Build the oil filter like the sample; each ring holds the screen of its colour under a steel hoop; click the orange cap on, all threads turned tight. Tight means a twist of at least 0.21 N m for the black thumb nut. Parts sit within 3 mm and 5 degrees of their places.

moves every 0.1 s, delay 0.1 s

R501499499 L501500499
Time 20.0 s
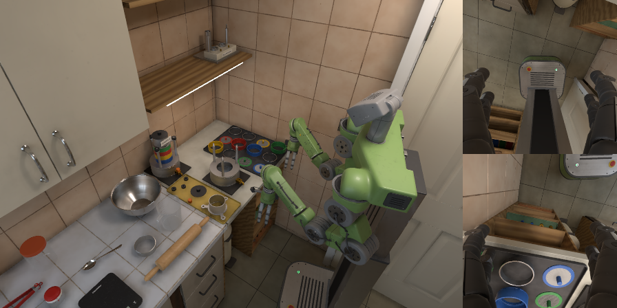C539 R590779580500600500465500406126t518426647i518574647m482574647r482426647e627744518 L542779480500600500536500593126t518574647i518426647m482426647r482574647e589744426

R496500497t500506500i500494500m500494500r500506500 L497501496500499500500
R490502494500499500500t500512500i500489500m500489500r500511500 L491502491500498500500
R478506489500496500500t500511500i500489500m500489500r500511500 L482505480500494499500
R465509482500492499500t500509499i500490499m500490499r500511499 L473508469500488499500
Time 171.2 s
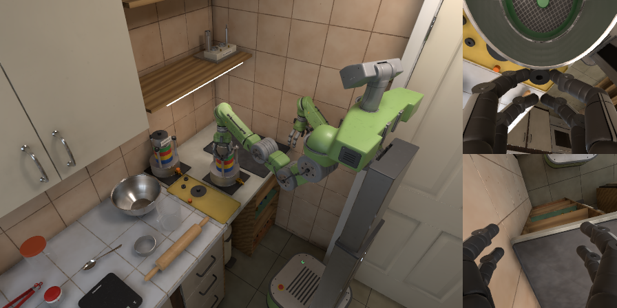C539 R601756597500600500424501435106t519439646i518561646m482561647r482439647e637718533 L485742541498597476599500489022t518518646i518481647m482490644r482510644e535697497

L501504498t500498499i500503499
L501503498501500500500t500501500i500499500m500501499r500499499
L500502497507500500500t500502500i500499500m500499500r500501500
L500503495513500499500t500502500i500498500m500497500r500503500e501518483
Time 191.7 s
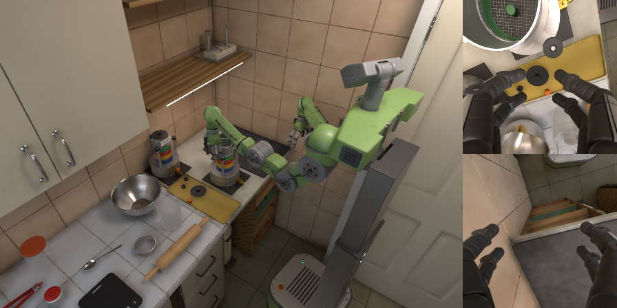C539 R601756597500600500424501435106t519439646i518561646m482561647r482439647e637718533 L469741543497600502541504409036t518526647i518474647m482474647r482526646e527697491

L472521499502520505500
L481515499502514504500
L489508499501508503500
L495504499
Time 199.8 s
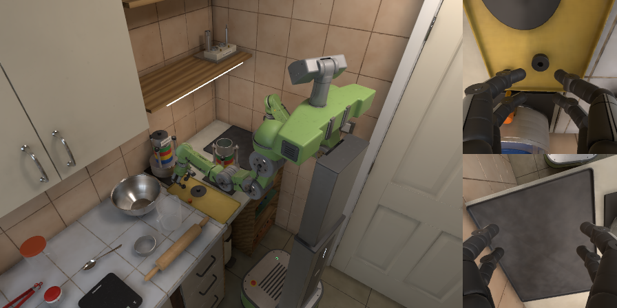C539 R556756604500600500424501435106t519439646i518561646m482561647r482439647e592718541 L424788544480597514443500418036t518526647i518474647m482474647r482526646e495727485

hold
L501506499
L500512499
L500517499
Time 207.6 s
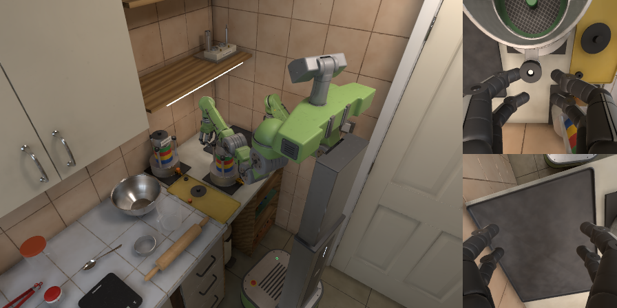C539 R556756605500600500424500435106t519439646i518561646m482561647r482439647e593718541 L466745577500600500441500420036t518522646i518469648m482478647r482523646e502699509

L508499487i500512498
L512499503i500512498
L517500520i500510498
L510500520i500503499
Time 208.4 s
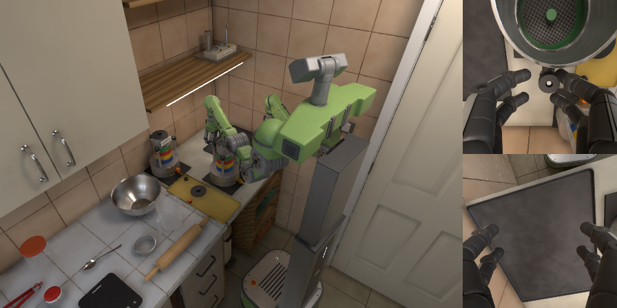C539 R556756604500600500424500435106t519439646i518561646m482561647r482439647e592718541 L472745580500600499441499419032t519528647i518480646m482477647r482523646e504698512

L491500511t499492499
L487500496t499490498
L484499479t500490498
L492498477t500496499
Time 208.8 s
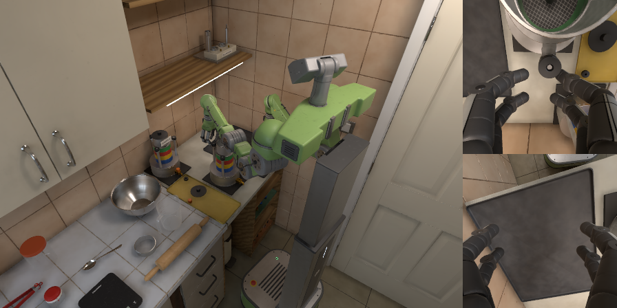C539 R556756604501600500424501435106t519439646i518561646m482561647r482439647e592718541 L467745582500600499440500420030t518524647i518478646m482477647r482523646e501697515

L505498485t500502500
L512500489
L512500488i500509499
L508500486i500510498
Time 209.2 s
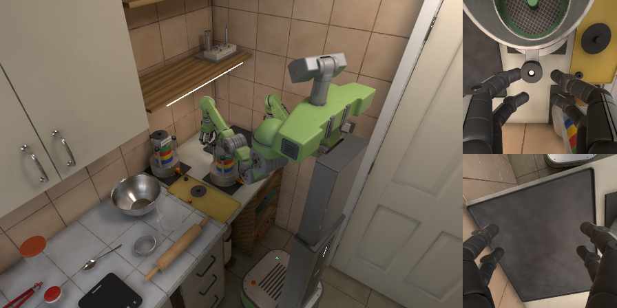C539 R556756605500600500424500435106t519439646i518561646m482561647r482439647e593718541 L467745577500600500441500419036t518522646i518470648m482477647r482523646e503700509

L507500488i500511498
L512500503i500512497
L517500520
L510500520i500503499
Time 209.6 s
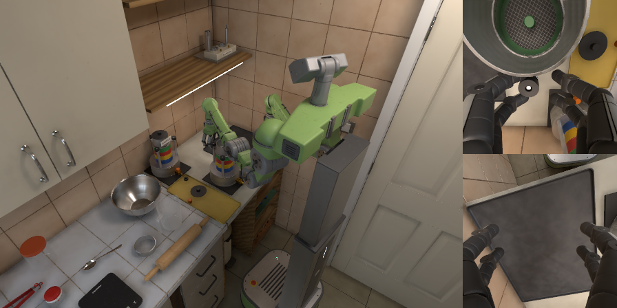C539 R556756604500600500424500435106t519439646i518561646m482561647r482439647e592718541 L471745574500600500441500419028t518522646i518478646m482477647r482523646e505701507

L498499511i500497501
L491499506i500495501
L488498507t500498500i500496501
L489499511t499495500
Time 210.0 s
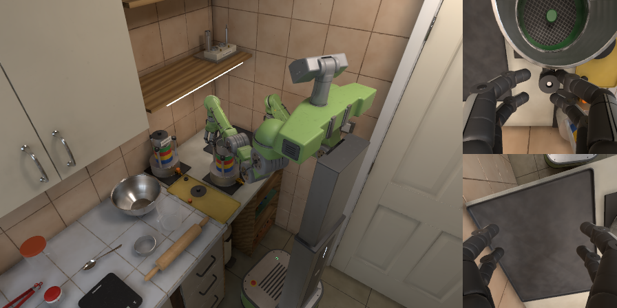C539 R556756604500600500424500435106t519439646i518561646m482561647r482439647e592718541 L471745580500600499441499419034t519528647i518479646m482477647r482523646e504698513

L491500511t499492499
L487500496t499490498
L484499479t500490497
L492498477t500496499
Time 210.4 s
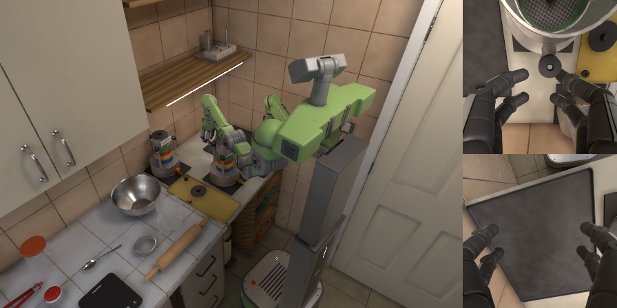C539 R556756604501600500424501435106t519439646i518561646m482561647r482439647e592719541 L467745582500600499440499420030t518524647i518478646m482477647r482523646e501697515

L505498484t500502500
L511499488t500503501
L512500489i500508499
L509500487i500511498
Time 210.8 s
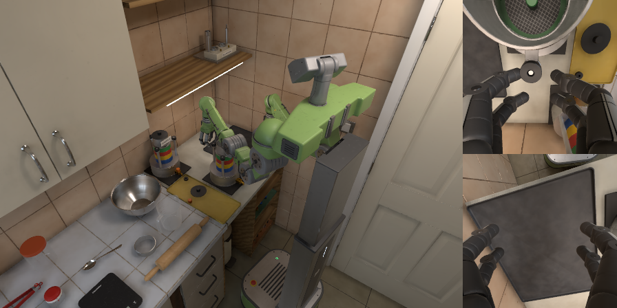C539 R556756605500600500424500435106t519439646i518561646m482561647r482439647e593718541 L467745576500600500441500420036t518522646i518469648m482477647r482523646e502700510

L507500488t500501500i500512498
L512500503i500512497
L517500519i500510497
L510499520i500503499
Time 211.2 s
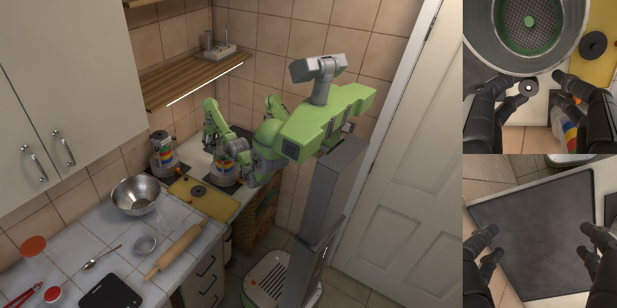C539 R556756604500600500424501435106t519439646i518561646m482561647r482439647e592718541 L472745575500600500441500420027t518523646i518480646m482477647r482523646e506701509

L497499511i500497501
L491499506i500495502
L489499506
L490500510t499494499
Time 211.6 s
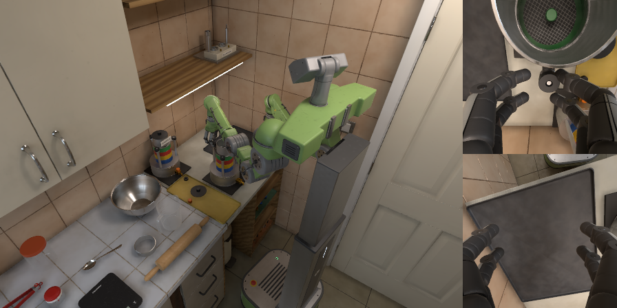C539 R556756604500600500424500435106t519439646i518561646m482561647r482439647e592718541 L472745580500600499441499419032t519528647i518480646m482477647r482523646e504700512

L493500513t499492499i500499500
L497499510t499490498
Lt500489498
hold
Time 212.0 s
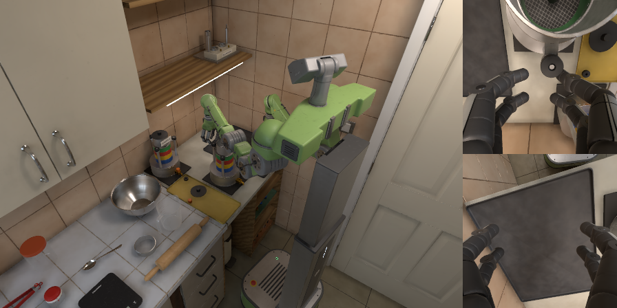C539 R555756604501600500424501435106t519439646i518561646m482561647r482439647e592719541 L468745584500600499440499420034t518527648i518477647m482477647r482523646e502697516

Lt501492498
Lt501492498
L502499496
L494499485t501492497
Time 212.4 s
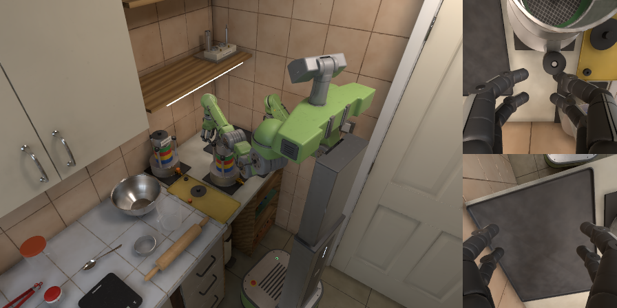C539 R556756604500600500424501435106t519439646i518561646m482561647r482439647e593718541 L468745585499600500440499420031t518524647i518477647m482477647r482523646e502697516

L487499474
L493499476
L504499485t500504501
L510500489t500506502
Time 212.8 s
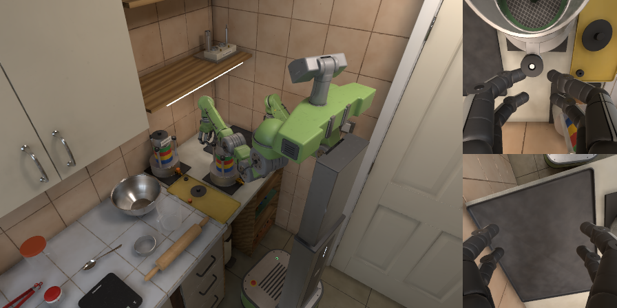C539 R556756605500600500424500435106t519439646i518561646m482561647r482439647e593718541 L465745578500600500440500420028t518516644i518472648m482477647r482523646e501700511

L511500489t500506502i500509498
L509500486i500511498
L507500487i500512497
L513500502i500512497
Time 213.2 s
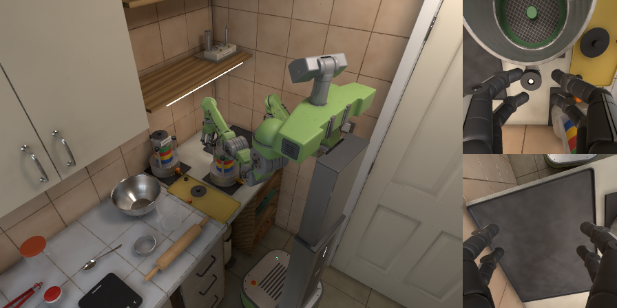C539 R556756605500600500424500435106t519439646i518561646m482561647r482439647e593718541 L469745574500600500441500420034t518522646i518472648m482477647r482523646e504703507

L518500519i500510497
L510500520i500503499
L497499512i500497501
L490499506i500495502
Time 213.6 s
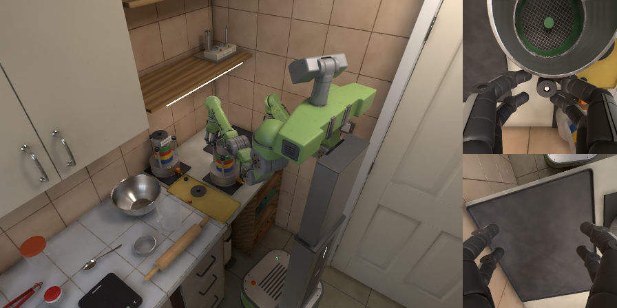C539 R556756604500600500424501435106t519439646i518561646m482561647r482439647e592718541 L473745579500600499441499420026t519524647i518482645m482477647r482523646e505701512

L488499506
L489499510t499495499
L490500511t499492498
L487500496t499491498
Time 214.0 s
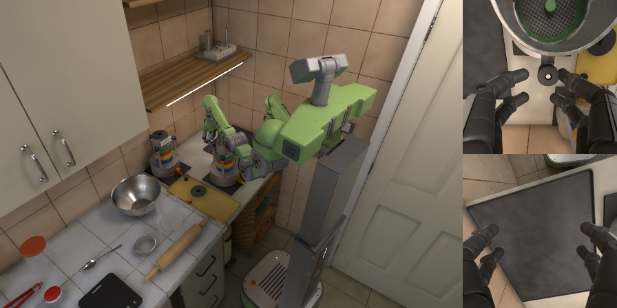C539 R556756604500600501424501435106t519439646i518561646m482561647r482439647e592719541 L469745582500600499441499420036t519529648i518478647m482477647r482523646e502698516

L484499479t499490498
L493498477t499496499
L505498485t500501500
L511499489t501503501
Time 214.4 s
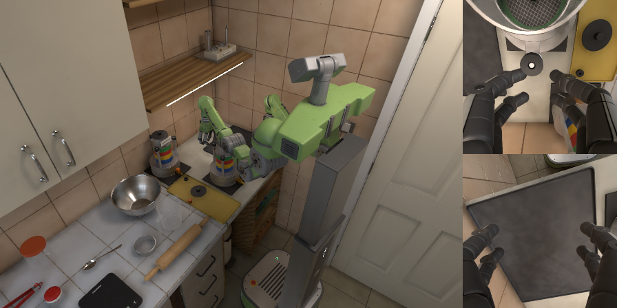C539 R556756605500600500424500435106t519439646i518561646m482561647r482439647e593718541 L465745578500600500441500420033t518520646i518471648m482477647r482523646e502701511

L512499488i500508498
L509500486i500510498
L507500488t500501500i500512497
L512500503i500512497
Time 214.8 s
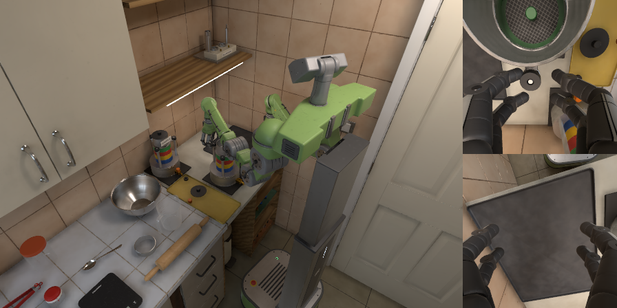C539 R556756604500600500424500435106t519439646i518561646m482561647r482439647e593718541 L469745574500600500441500420035t519522647i518472648m482477647r482523646e504703507

L517500519i500511497
L510500520i500503499
L498499512i500497501
L491499506i500495502
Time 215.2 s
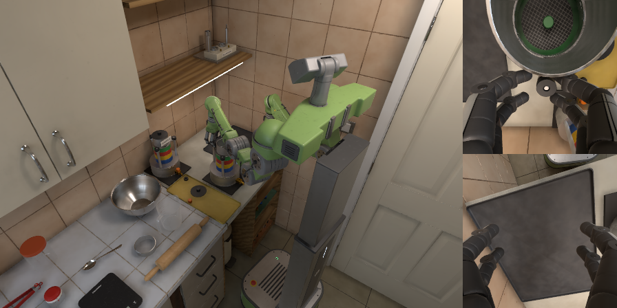C539 R556756604500600500424501435106t519439646i518561646m482561647r482439647e592718541 L473745579500600500441499420025t519523647i518482645m482477647r482523646e505702511

L488498506
L489499510t499494499
L491500511t498492498
L487500496t498490498i500499500
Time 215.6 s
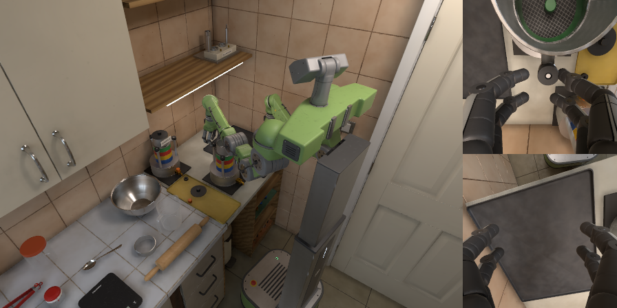C539 R556756604500600501424501435106t519439646i518561646m482561647r482439647e592719541 L469745582500600499441499420035t519529648i518478647m482477647r482523646e502699516

L484499479t499490498
L492499477t500496499
L505498485t501501500
L512499489t501503501i500505499
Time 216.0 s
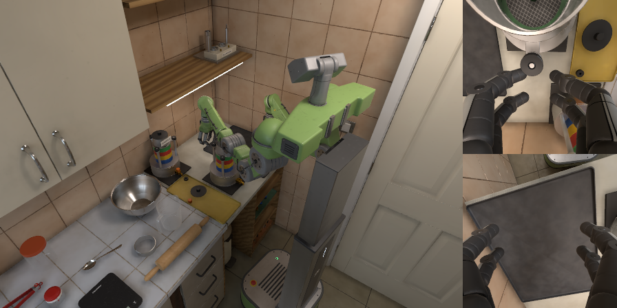C539 R556756605500600500424500435106t519439646i518561646m482561647r482439647e593718541 L464745578500600500441500420031t518519646i518473648m482477647r482523646e501701512

L512499488i500508498
L509500486i500510498
L507500488t500501500i500511497
L512500503i500512497
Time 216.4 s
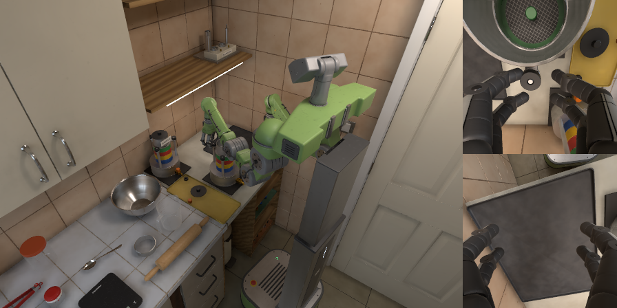C539 R556756604500600500424500435106t519439646i518561646m482561647r482439647e593718541 L469745574500600500441500420034t519522647i518472647m482477647r482523646e504704507

L517500520i500510498
L510500521i500503500
L497499511i500497501
L490499505i500495501
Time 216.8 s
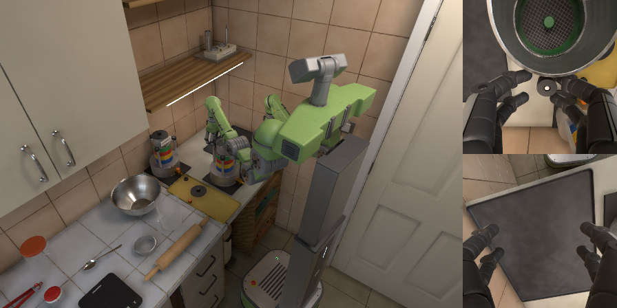C539 R556756604500600500424501435106t519439646i518561646m482561647r482439647e592718541 L473745579500600499440499420025t519523647i518482645m482477647r482523646e505702512

L488498506
L490499510t499494499
L491500511
L487500496t499491498
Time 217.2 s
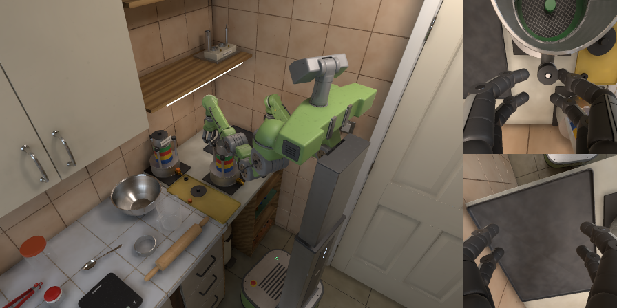C539 R556756604500600501424501435106t519439646i518561646m482561647r482439647e592719541 L469745582500600499441499420035t519529648i518478646m482477647r482523646e502699516

L484499479t499490498
L493498477t500496499
L505498484t500501500
L511500489t500503500
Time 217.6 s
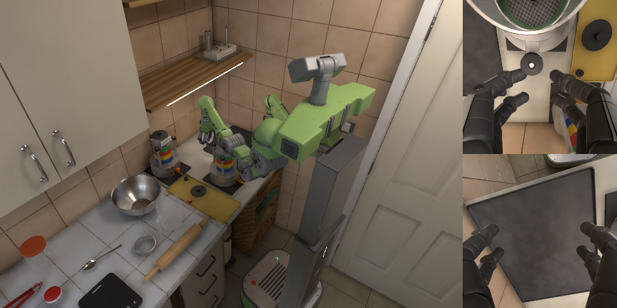C539 R556756605500600500424500435106t519439646i518561646m482561647r482439647e593718541 L464745578500600500441500420031t518520646i518473647m482477647r482523646e501701512

L511500488i500508499
L509500486i500511498
L507500486i500513498
L507500498i500512498
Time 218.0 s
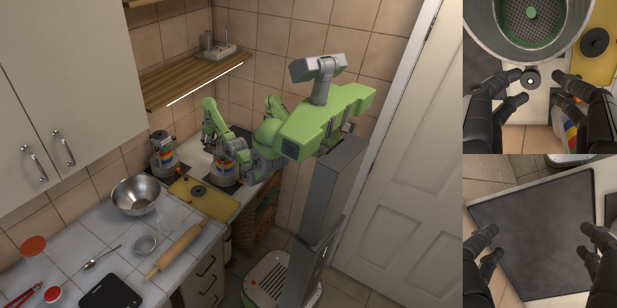C539 R556756605500600500424500435106t519439646i518561646m482561647r482439647e593718541 L469745574500600500441500419035t518522646i518472648m482477647r482523646e504704507

L508500510i500511498
L506500510
Li500502499
Li500496501
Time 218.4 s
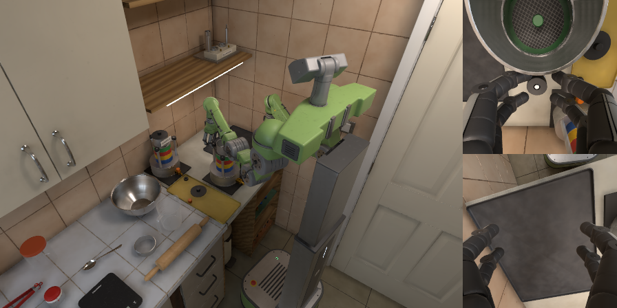C539 R556756604500600500424501435106t519439646i518561646m482561647r482439647e592718541 L471745576500600500441500420024t518523646i518483646m482477647r482523646e505704509

L501499498i500494501
L502499499
L506499505
L509499511501500500500
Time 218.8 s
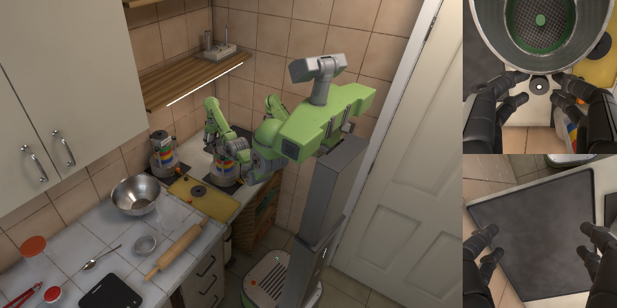C539 R556756604500600500424500435106t519439646i518561646m482561647r482439647e592718541 L472745576500600500441500420028t518523646i518479646m482477647r482523646e505704510

L503499511
L494499507
L489499506t500497500
L486499508t499495500
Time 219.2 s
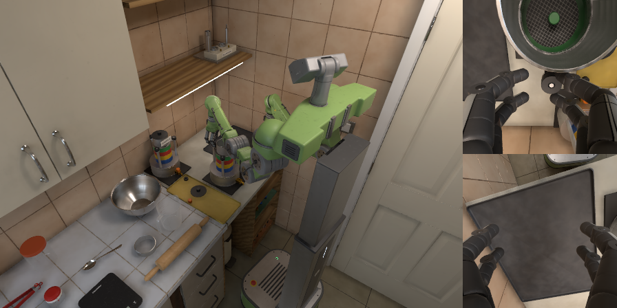C539 R556756604500600500424500435106t519439646i518561646m482561647r482439647e592718541 L473745580500600500441500419033t519527647i518477646m482477647r482523646e505703513

L487500512
L488500513501501500500t498490498
L483500499t498487497
L482500481t498486497
